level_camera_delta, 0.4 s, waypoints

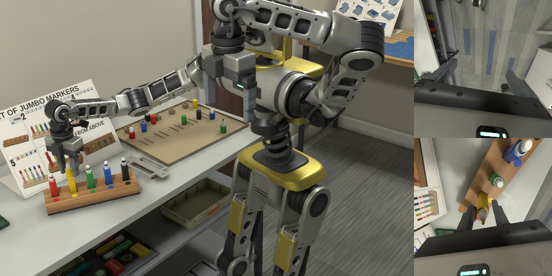R -468 814 1337, 0 100 0, 91 0 -41, 39. L 28 419 917, 0 100 0, 61 0 -79, 110. Base. Camera 935, -2 47 88, 100 4 0

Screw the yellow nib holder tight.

R500499500500481500500 L500500500 B500500500
